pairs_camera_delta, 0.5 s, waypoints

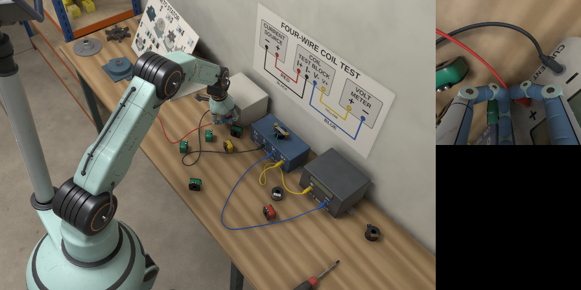R 27 -93 1554, 14 55 82, 75 -60 27, 0, tips 0 -4 131, 8 4 132, -9 -2 131. Base. Camera 1173, 0 -64 -77

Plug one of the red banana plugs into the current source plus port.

position x=+2 y=-3 z=+0 rotation rx=+0.6 ry=+0.3 rz=+0.0 grip=+30 thumb thumb_x=+0 thumb_y=+25 thumb_z=-23 index index_x=-29 index_y=-16 index_z=-36 middle middle_x=+30 middle_y=-10 middle_z=-35 | base forward=+0 left=+0 turn_left=+0.0
